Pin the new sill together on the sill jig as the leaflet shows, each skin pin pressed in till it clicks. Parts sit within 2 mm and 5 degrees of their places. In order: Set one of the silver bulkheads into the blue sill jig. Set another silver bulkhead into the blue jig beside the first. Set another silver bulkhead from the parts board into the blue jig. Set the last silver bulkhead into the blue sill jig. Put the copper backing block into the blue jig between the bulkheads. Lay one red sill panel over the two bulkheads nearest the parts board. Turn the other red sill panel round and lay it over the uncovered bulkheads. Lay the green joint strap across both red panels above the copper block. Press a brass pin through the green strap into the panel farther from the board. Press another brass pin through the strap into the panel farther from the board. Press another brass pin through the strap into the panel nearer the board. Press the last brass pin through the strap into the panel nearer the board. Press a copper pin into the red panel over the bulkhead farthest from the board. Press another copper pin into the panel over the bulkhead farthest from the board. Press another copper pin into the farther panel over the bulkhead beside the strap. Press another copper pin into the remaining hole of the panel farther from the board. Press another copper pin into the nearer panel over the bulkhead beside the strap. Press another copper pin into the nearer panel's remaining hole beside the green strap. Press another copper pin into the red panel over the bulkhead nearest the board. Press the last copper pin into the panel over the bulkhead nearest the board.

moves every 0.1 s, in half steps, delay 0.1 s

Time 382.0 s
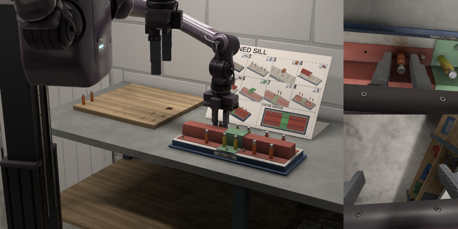C520 R492585552500600500517500598110e420512527 L538677698500600500583500445027e487584747

L485426508e491462516
L468444521e478460522
L448468536
L429488550
L415498561
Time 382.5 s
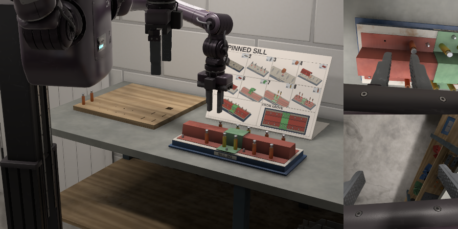C520 R492586552500600500517500598110e419512527 L529663704501600500584500445027e476575755

L410502563
L410502563
L412502562
L412502562
L412502562
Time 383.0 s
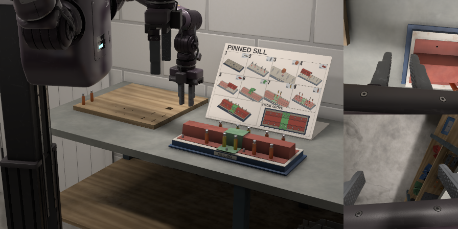C520 R492585552500600500517500598110e420511527 L505664722500600500584500445027e448561762

L412504562
L410504561
L410502563500502500500e414448474
L412502564e424454469
L412502562e432456465
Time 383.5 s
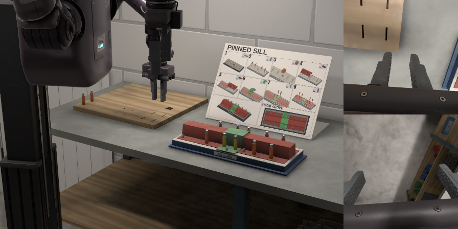C520 R492585552500600500517500598110e420511527 L480665739500600500583500444027e424546755

L412502562e440458464
L412502562e451464463
L410502563e459468465
L410502561e478464470
L410502561e511452478
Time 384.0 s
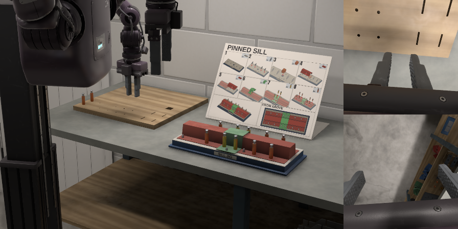C520 R492585552500600500517500598110e420511527 L456666756500600500583499444027e412535745

L412502562e537454489
L414502562e549464499
L412504562500502500500e554478509
L412502564e550494514
L412502564e525508514
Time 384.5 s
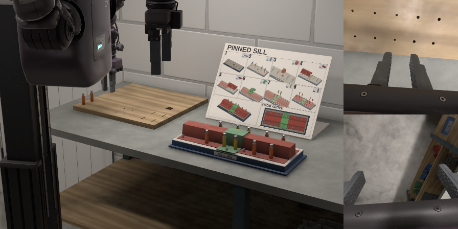C520 R492585552500600500517500598110e420511527 L431667773500600500583500444027e424527746

L413502560e498520514
L419504555e486526512
L435510544e486530512
L454518531e486530512
L473522518e486528510
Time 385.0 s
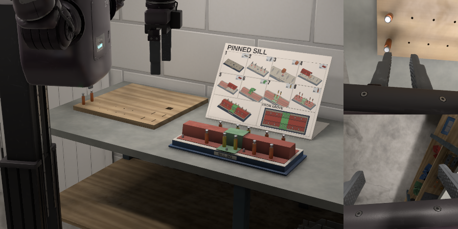C520 R492585552500600500517500598110e420511527 L410669788500600499583499444027e422534750

L487520506e487522506
L496512501e493510502
Le497504501
hold
hold
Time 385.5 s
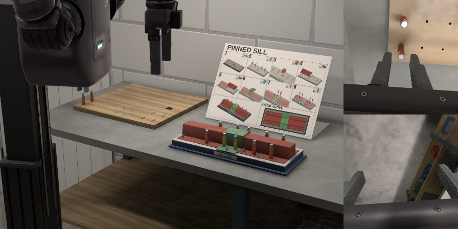C520 R492585552500600500518500598110e420511527 L408673790500600500583500444027e420537751

L499514497
L499530497
L499540497
L499542497e487536508
L500532500e473530500
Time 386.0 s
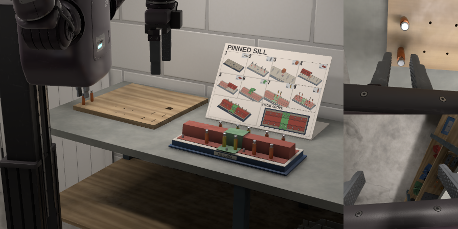C520 R492585552500600500517500598110e420511527 L408681790500600500583499444027e418544753

L496518499e472520495
L495506496e482510496
hold
L501498498
L500498500500500500473
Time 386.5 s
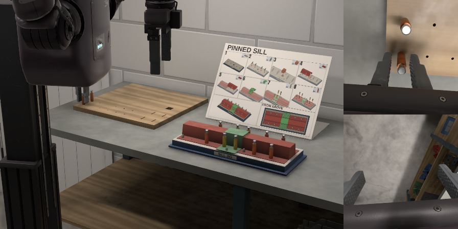C520 R492585552500600500518500598110e420511527 L408684790500600500583500444027e414547752

hold
hold
hold
hold
hold
hold
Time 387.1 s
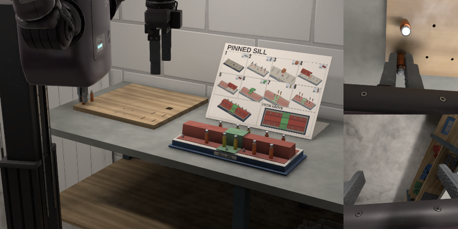C520 R492585552500600500517500598110e420511527 L408684790500600500583500444011e414547752

hold
L499484497
L501468496
L506458489
L518454478
L539462458
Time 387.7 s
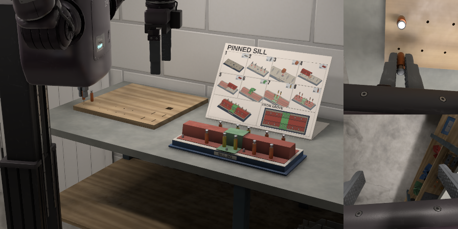C520 R492585552500600500517500598110e420511527 L410675788500600500583500444011e415539749

L560474440500500500500
L572484429e528462490
L576490422e520470492
L577492420e505480491
L574492421e502488492
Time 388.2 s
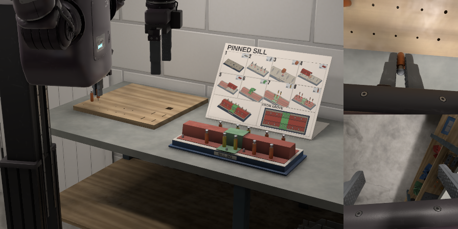C520 R492585552500600500517500598110e420511527 L430671769500600500583500444011e419529746

L572496421e507494498
L574496421e511500504
L576494422e513506511
L576494422500498500500e516514516
L576496422e520524521
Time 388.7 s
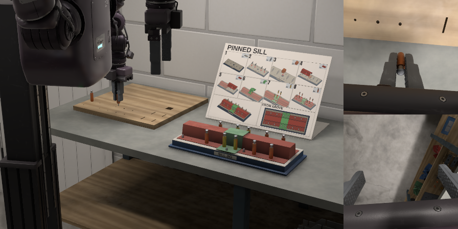C520 R492585552500600500517500598110e420511527 L451670747500600500583500444011e423530748

L576496422
L576494422
L574494421
L574496421
L574496421499498497500
